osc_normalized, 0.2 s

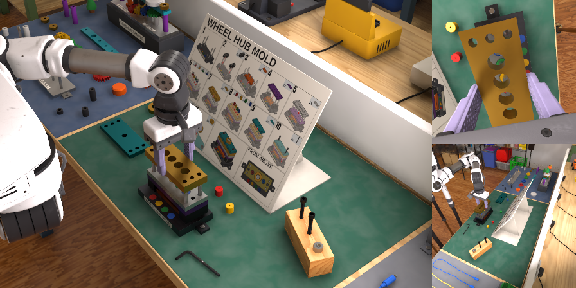R 580 74 1007, 0 0 -100, -100 1 0, 58. Base. Camera 56 -748 1861, 47 61 -64, 79 -61 0

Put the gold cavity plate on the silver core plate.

[0.004, 0.002, -0.010, 0.004, 0.000, -0.005, 0.13, 0.000, 0.000, 0.000]
